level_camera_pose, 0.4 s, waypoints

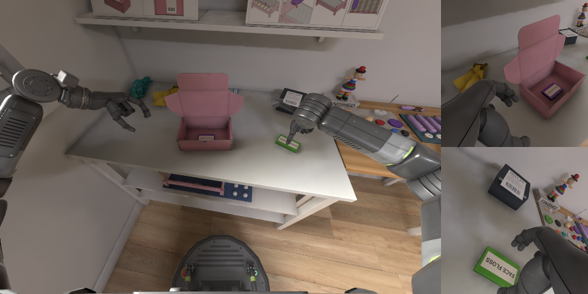R 294 450 407, 0 100 -1, 60 0 80, 74, tips 15 3 124, 24 91 126, 7 91 125, -10 41 66, -21 39 59. L -276 346 376, 47 87 -16, -33 0 -94, 61, tips 15 -9 124, 24 -84 125, 7 -84 125, -10 -41 66, -22 -39 60. Base. Head 0 46. Camera 514, 0 79 61, 100 0 0
R574612352500600499560500580074t500500500i500500500m500500500r500500500l500500500 L431586344547587484467500406061t500500500i500500500m500500500r500500500l500500500 B500500500 E500500

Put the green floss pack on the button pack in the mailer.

R574624352500600500560500580073r500500499 Ll501500499
